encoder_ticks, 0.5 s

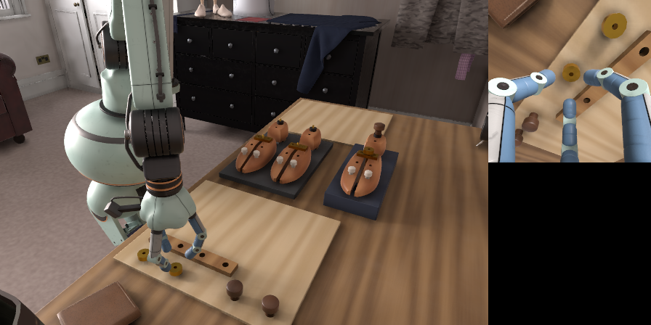R joints 40 37 108 10 29 -147, 346 -315 59, 0 0 -100, -15 99 0, 39, tips 0 -28 146, 24 14 146, -24 14 146. Torso joints 281. Base. Camera 701 -684 538, -42 76 -49, 88 48 0
2507,2475,3273,2160,2382,373,39,0,-28,146,24,14,146,-24,14,146,281,0,0,2048

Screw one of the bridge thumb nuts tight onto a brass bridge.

2506,2523,3267,2175,2341,358,40,0,-28,147,25,14,146,-25,14,146,281,0,0,2048
